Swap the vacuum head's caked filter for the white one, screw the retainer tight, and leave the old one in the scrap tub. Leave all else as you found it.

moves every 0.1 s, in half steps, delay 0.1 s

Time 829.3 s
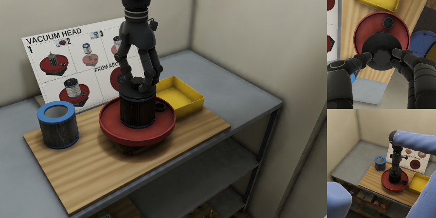C536 R484604440500600500571500430047t500464676i515535678m485535678e587477447

R501502498500598500500e502532522
R501502498500598500500
R501500496501596498500
R501500496501596498500e499526515
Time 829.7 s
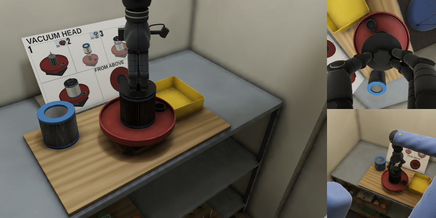C536 R485604441500600500503500400047t500464676i515535678m485535678e589484452

R500500496501594498500
R500500496500592500500e501524513
R501502496500594500500
R501500496501592498500
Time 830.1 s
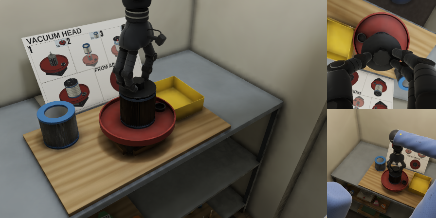C536 R485604440500600500435499424047t500464676i515535678m485535678e589489455

R501500496501592498500e498524512
R500502496503592499500
R500500496502570501500
R500500496500534500500
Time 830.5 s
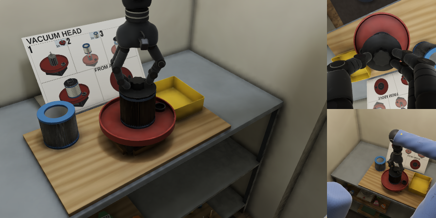C536 R485604440500600500401500483047t500464676i515535678m485535678e589495458

hold
hold
hold
R501502498500498500500t500508500i500492500m500491500e498486493
